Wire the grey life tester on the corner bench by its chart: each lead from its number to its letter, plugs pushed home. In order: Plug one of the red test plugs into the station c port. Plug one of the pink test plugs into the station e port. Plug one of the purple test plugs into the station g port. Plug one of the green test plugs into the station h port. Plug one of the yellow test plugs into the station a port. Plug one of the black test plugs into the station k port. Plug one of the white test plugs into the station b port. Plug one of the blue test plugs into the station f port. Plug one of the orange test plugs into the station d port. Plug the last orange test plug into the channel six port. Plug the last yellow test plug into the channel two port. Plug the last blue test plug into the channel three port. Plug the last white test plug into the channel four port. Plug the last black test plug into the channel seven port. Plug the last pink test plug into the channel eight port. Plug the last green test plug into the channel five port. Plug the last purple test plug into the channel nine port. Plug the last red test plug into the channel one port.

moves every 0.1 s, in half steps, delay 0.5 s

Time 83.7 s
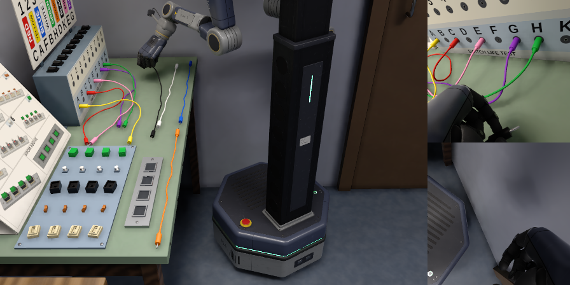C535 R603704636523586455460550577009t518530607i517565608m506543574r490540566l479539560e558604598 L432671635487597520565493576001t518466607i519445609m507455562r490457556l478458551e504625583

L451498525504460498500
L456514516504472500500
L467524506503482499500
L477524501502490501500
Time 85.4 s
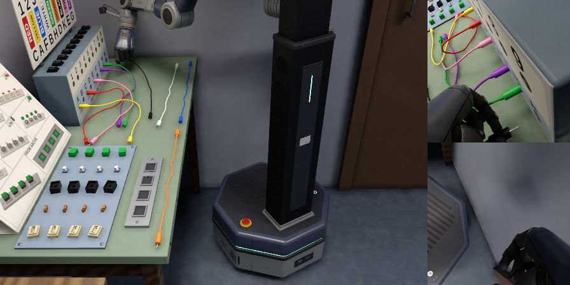C535 R603704636523586455460550577009t518530607i518565608m506543574r490540566l479539560e558604598 L403671646479597515504486599001t518466607i519445609m507455562r490457556l478458551e470613611

L488498500501494498500
L487496502501492498500
hold
L497498498
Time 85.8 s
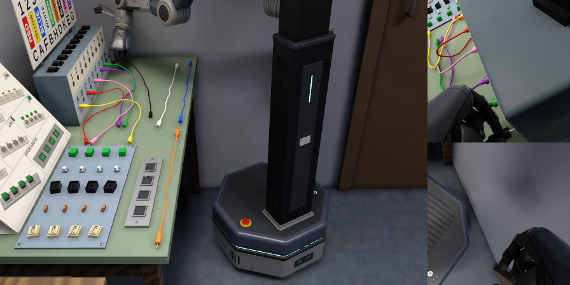C535 R603704636523586455460550577009t518530607i518565608m506543574r490540566l479539560e558604598 L399671646478597514504486599001t518466607i519445609m507455562r490457556l478458551e467610613

hold
hold
hold
L498498499500498500500
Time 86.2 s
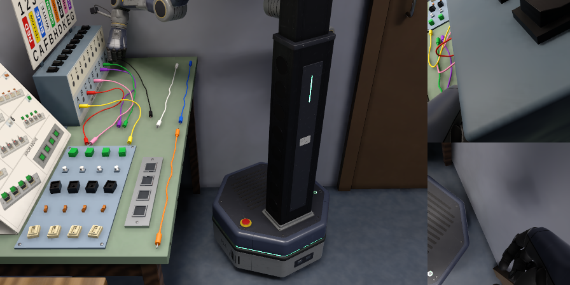C535 R603704636523586455460550577009t518530607i518565608m506543574r490540566l479539560e558604598 L396670647479597513500486599001t518466607i519445609m507455562r490457556l478458551e464608615

L496500500500494500500t503478485i505522483m500500501
L492498498500494500500t503474482i506525479
L490498497500494500500i506526478
L488498498500492500500t504473481
L487498499501492498500m500500499
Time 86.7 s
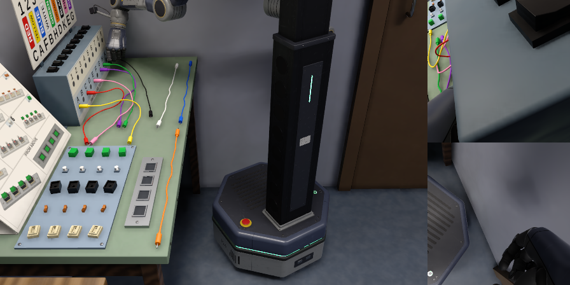C535 R603704636523586455460550577009t518530607i518565608m506543574r490540566l479539560e558604598 L396671647479597513500486599001t518466607i519445609m507455562r490457556l478458551e464607615

L483498497501492498500
L480498498502490501500
L479498497500488500500
L476498498500490500500
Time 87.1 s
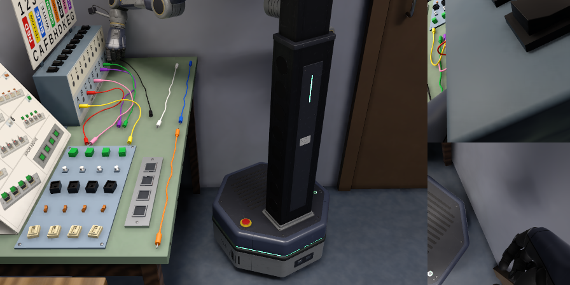C535 R603704636523586455460550577009t518530607i518565608m506543574r490540566l479539560e558604598 L395671647479597512496486599001t517466607i519445609m507455563r490457556l478458551e462605617

L478498499502494501500
hold
hold
L494498499t504486492i503515490
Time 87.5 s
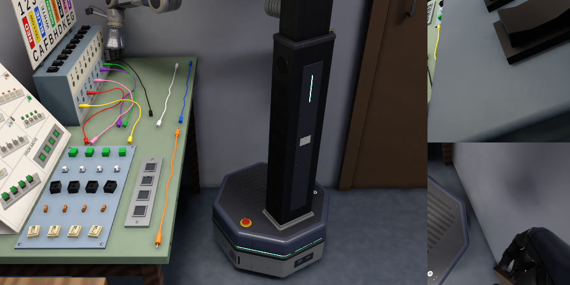C535 R604705636523586455460550577009t518530607i518565608m506543574r490540566l479539560e558604598 L394671647479597511488487598001t515465606i519444609m507455562r490457556l478458551e458600621

L504498498500500500500t501500500i500501500
L505498499t500502500i500499500
L506498497t500503500i500498500
L514488496500502500500t500504499i500497499
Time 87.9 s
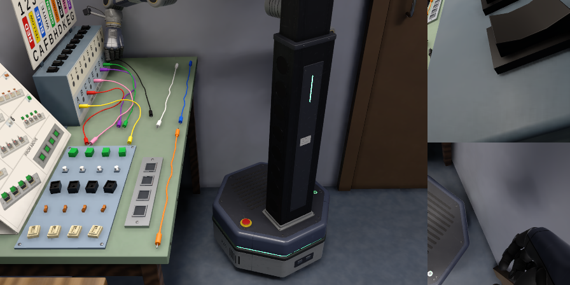C535 R604705636523586455460550577009t518530607i518565608m506543574r490540566l479539560e558604598 L393671647479597510484487598000t513464606i519444609m507455562r490457556l478458551e457597622

L523474497500504500500t501507501i499491499m500501503r500501502l500501501
L529466498500510500500t503505500i499492499m500502507r501504503l500500503
L536466497497518501500t503501500i499496499m500502507r500501505l500501503
L546470496497530501500t503498500m500501507r500501503l501502506
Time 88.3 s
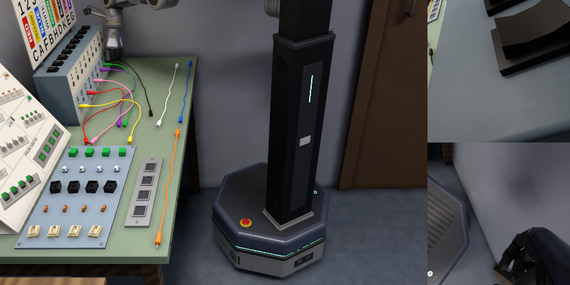C535 R603704636523586455460550577009t518530607i518565608m506543574r490540566l479539560e558604598 L393670647479597510484487598002t513466606i518443610m507455562r490457556l478458551e458600621

L557474498497542501500m500500505r500499505
L564486497495550501500l500500503
L565496498495554501500t501500500r500499503l500500502
L567506499496556502500m500500501r500500502
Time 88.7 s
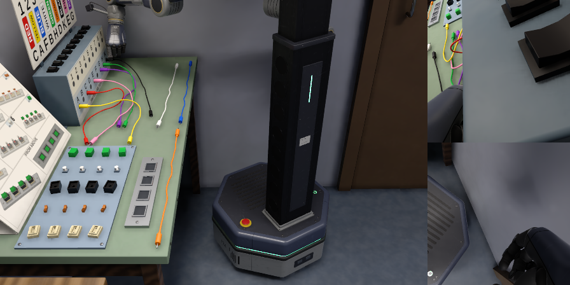C535 R603704636523586455460550577009t518530607i518565608m506543574r490540566l479539560e558604598 L398665647479597511490487599012t515473606i518435608m507456567r490459558l478459553e464607616

L566510501498556503500
L564512500498556503500r500501501
L564512500498556503500r500501501
L565514498497556505500
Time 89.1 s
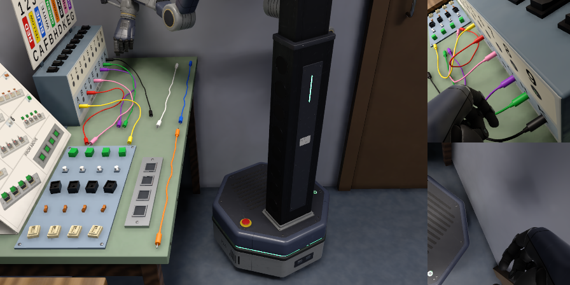C535 R603704636523586455460550577009t518530607i518565608m506543574r490540566l479539560e558604598 L410661646483598514522490597010t517471607i517435608m507457573r490459564l478460558e477618605

L565512498497556505500
L564512500498554503500
L564512500500554504500
L569514500500556504500
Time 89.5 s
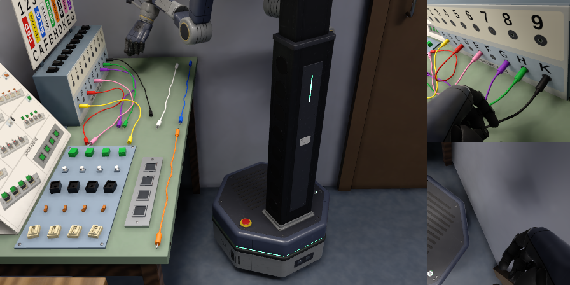C535 R603704636523586455460550577009t518530607i518565608m506543574r490540566l479539560e558604598 L424663646488598518561493579010t517471606i517435608m507457574r490459565l478461559e492624592

L572518499500554504500
L570520498500548504500
L565520498501542503500
L551516499501530503500
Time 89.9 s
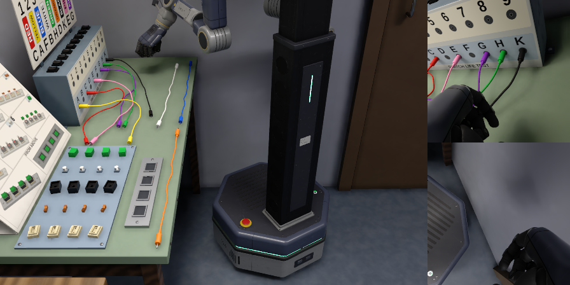C535 R603704636523586455460550577009t518530607i518565608m506543574r490540566l479539560e558604598 L439666646493598521588496548010t517471606i517435608m507457574r490460566l478461559e508625579

L537512500501518503500
L521508500502510501500
hold
hold
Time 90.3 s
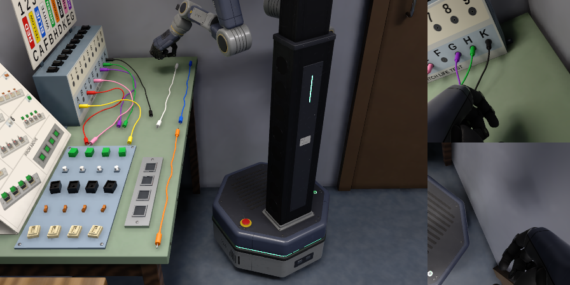C535 R603704636523586455460550577009t518530607i518565608m506543574r490540566l479539560e558604598 L454670646498598522599499511010t517471606i517435608m507457574r490460566l478461559e521620567

hold
hold
hold
L498500499
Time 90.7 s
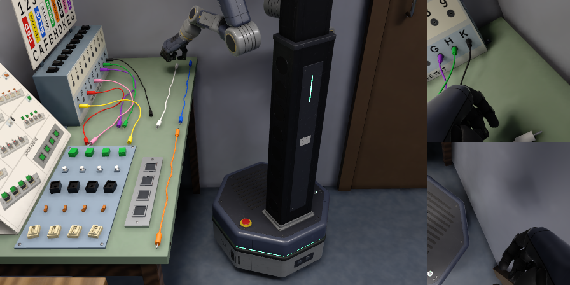C535 R603704636523586455460550577009t518530607i518565608m506543574r490540566l479539560e558604598 L461673646500597523600501498010t517471606i517435608m507457574r490460566l478461559e524618564

hold
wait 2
L501510507500502500500
L503520515500504500500
L503528520500506500500
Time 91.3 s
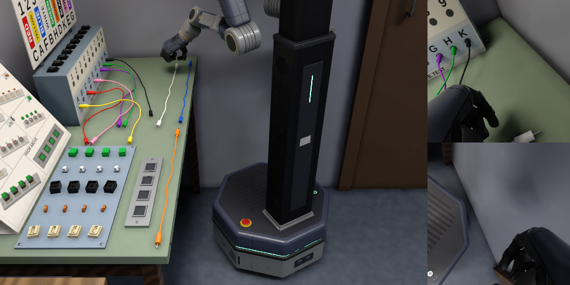C535 R603704636523586455460550577009t518530607i518565608m506543574r490540566l479539560e558604598 L460673646500597523600501498010t517471606i517435608m507457574r490460566l478461559e524619564

L504530521500506500500
L503528515500504500500
L501526510500504500500
L501524505
L502520501
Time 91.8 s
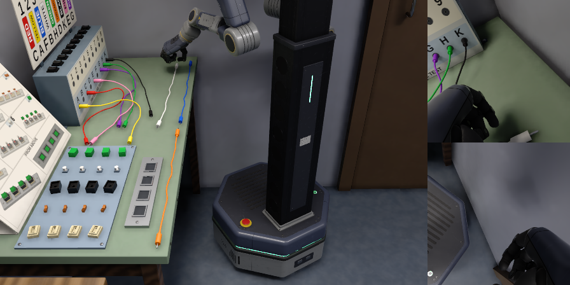C535 R603704636523586455460550577009t518530607i518565608m506543574r490540566l479539560e558604598 L460676649500597523600501496010t517471606i517435608m507457574r490460566l478461559e522620565

L502512501
hold
hold
hold
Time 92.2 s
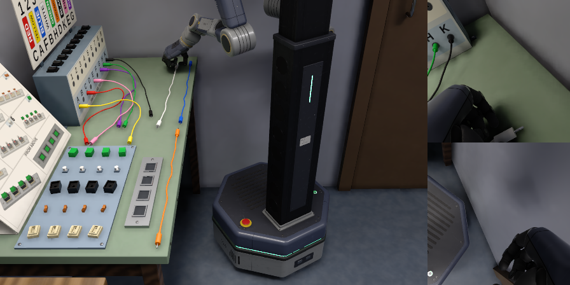C535 R603704636523586455460550577009t518530607i518565608m506543574r490540566l479539560e558604598 L461681652501597523600500493010t517471606i517435608m507457574r490460566l478461559e520621567

Lt500495500i500505500
hold
Li500505500
Li500505500
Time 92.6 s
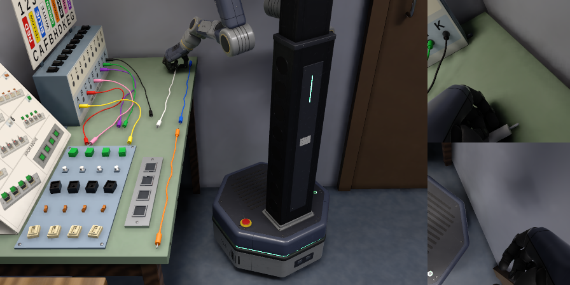C535 R603704636523586455460550577009t518530607i518565608m506543574r490540566l479539560e558604598 L461684652501597523600501492010t517471606i517435608m507457574r490460566l478461559e519621568

Li500505500
Li500503500
Lt501497498i501505497m500500499r500500499l501500499
Lt501491495i502509494m500500497r500500497l501500497
Lt502486493i503513492
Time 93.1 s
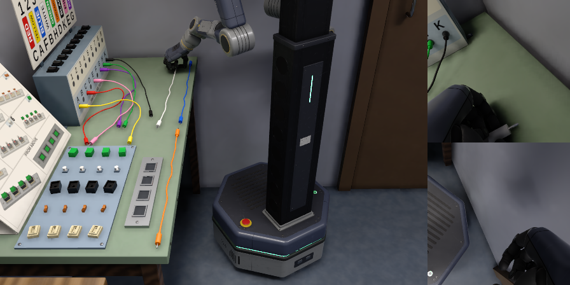C535 R603704636523586455460550577009t518530607i518565608m506543574r490540566l479539560e558604598 L461684652501597523600501492003t517467606i518440608m507457574r490460566l478461559e519621568

Lt501487494m500500497r500500497l501500497
Lt501490496i502510496m500500497r500500497
Lt501492497i502508497m500500497l500500498
L499494497t501494498i501506498m500500497r500500497l500500498
L499480497t501492496i501508496m500500497l500500498
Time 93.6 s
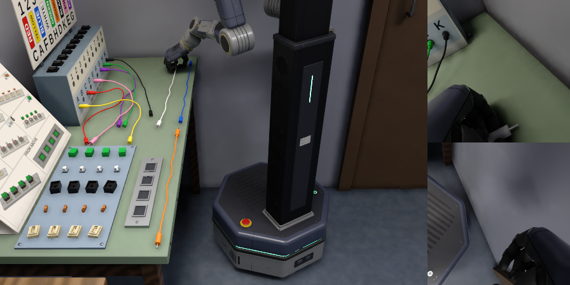C535 R603704636523586455460550577009t518530607i518565608m506543574r490540566l479539560e558604598 L461684652501597523600501492001t518466605i519443607m507457572r490460564l479461557e519621568

L497470494500496500500t501493497m500500497r500499497l500499498
L492468482500490500500t501494497i501506496m500500497l500499498
L480470463500480500500m500499498
L468472443501470498500m500499498r499499499l500499499
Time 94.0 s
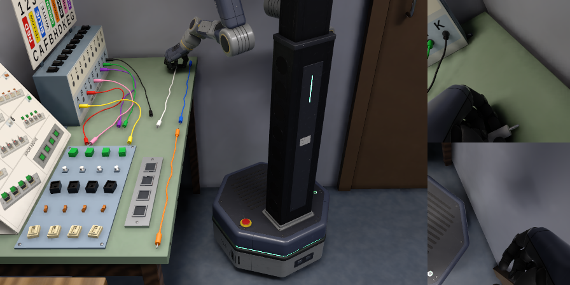C535 R603704636523586455460550577009t518530607i518565608m506543574r490540566l479539560e558604598 L461684652501597523600500493000t518465606i520443608m507457568r490460561l479461555e519621567

L457476425501462498500m500499499e531492502
L448482413499454497500
L443484406499450497500i501506497r500499499l500499499
L444486401501448498500
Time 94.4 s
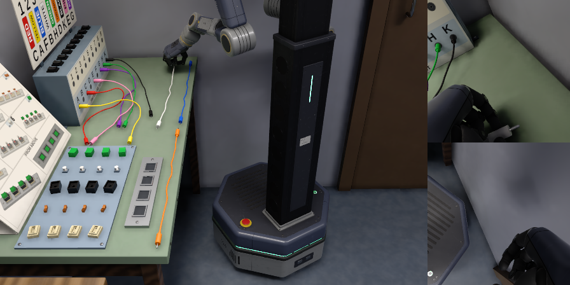C535 R603704636523586455460550577009t518530607i518565608m506543574r490540566l479539560e558604598 L460679650501597522600500496000t518465606i519443608m507457565r490459558l479460552e521620567

L443486398501448498500
L440486399498448499500
L440486399499448497500
L442486400501448498500r500499500
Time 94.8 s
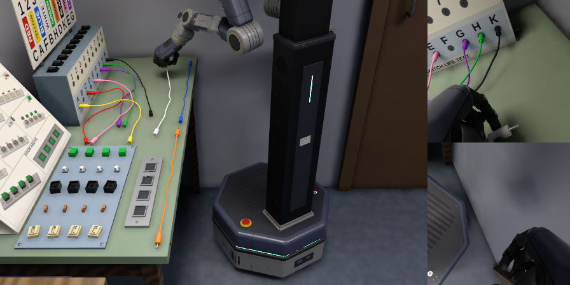C535 R603704636523586455460550577009t518530607i517565608m506543574r490540566l479539560e558605598 L450674635496597522597499524001t518465606i519443607m507456563r490458557l478459551e526619567

L442486400501448498500
L442486400501446498500i501507497
L442486400501448498500
L441486402500448500500i500506497
